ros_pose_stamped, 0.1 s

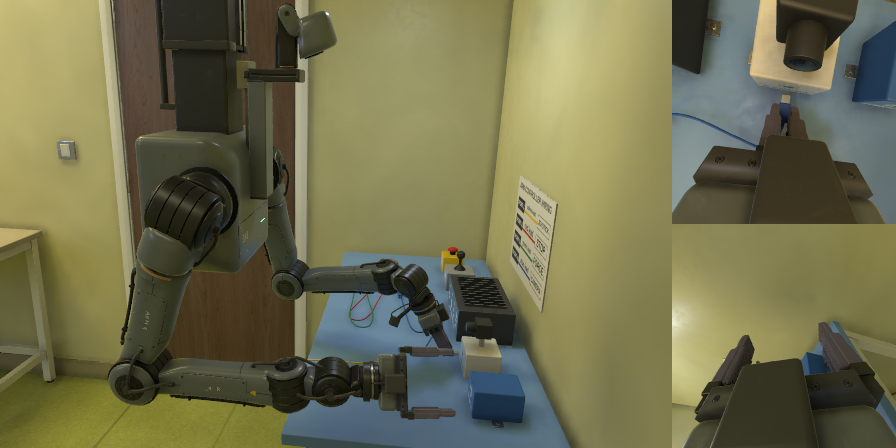R 497 -198 202, 99 10 3, 8 -45 -89, 94. L 541 202 55, 49 0 -87, -1 -100 0, 14. Base. Camera 388 -1035 720, -11 96 -27, 99 12 2
right_pose: {position: {x: 0.4974, y: -0.1978, z: 0.2020}, orientation: {x: -0.612, y: 0.332, z: -0.593, w: 0.406}}
right_gripper: {position: 0.0940}
left_pose: {position: {x: 0.5409, y: 0.2016, z: 0.0553}, orientation: {x: -0.967, y: 0.003, z: -0.254, w: 0.000}}
left_gripper: {position: 0.0138}
base: {forward: 0.0000, left: 0.0000, turn_left: 0.000}

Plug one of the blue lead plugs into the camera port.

right_pose: {position: {x: 0.4975, y: -0.1978, z: 0.2022}, orientation: {x: -0.611, y: 0.332, z: -0.592, w: 0.406}}
left_pose: {position: {x: 0.5486, y: 0.2005, z: 0.0553}, orientation: {x: -0.967, y: 0.004, z: -0.254, w: 0.000}}
left_gripper: {position: 0.0070}
base: {forward: 0.0000, left: -0.0001, turn_left: 0.000}
